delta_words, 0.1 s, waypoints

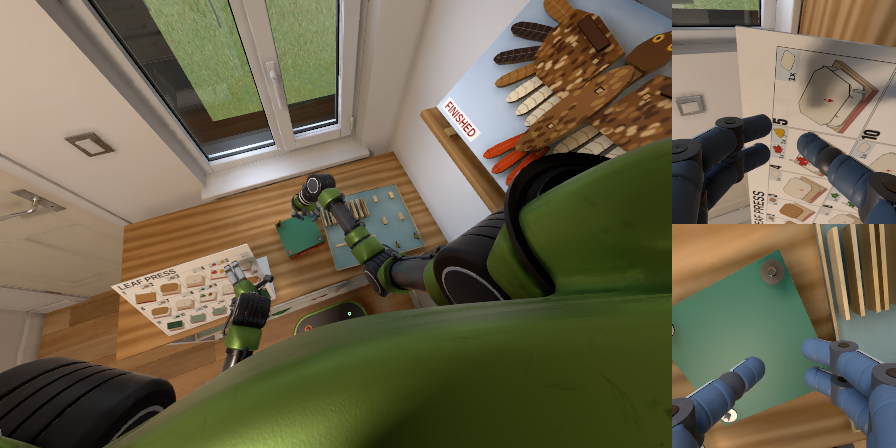R -119 833 426, 0 100 1, 99 0 11, 26, tips 0 -22 146, 12 21 147, -12 21 147. L -327 721 176, -60 37 71, 13 92 -37, 18, tips 0 18 146, 12 -17 146, -12 -17 147. Base. Head -20 64. Camera 1771, 0 90 43, 100 0 0

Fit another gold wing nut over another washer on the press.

R right 75 down 13 near 4 ccw 16 tipright 1 open 1t500500500i500501500m500500500 L left 1 tipaway 0 close 1t500499499i500501500m500500500 B500500500 E500500
